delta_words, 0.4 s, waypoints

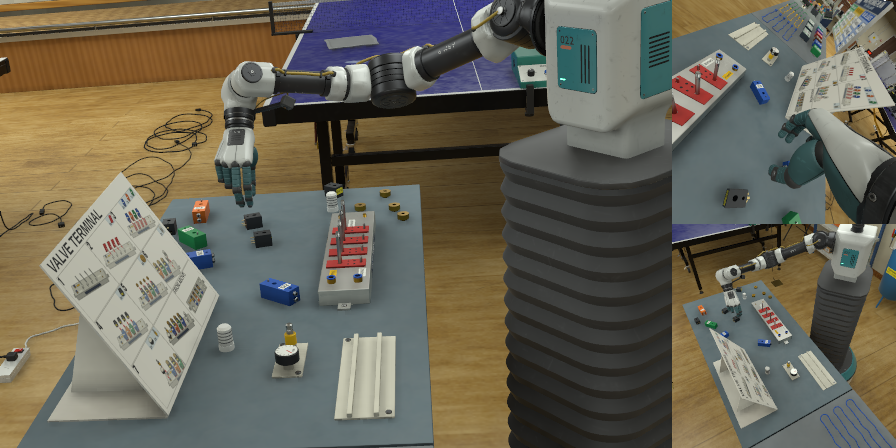R -236 655 1879, 0 100 0, -12 0 -99, 44, tips 16 17 124, 24 77 125, 6 76 125, -10 40 66, -21 39 59. Base. Camera 795, -3 36 93, 100 9 0

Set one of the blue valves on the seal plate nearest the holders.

R right 0 close 1t500499500i500500500m500500500r500500500l500501499 B475433563
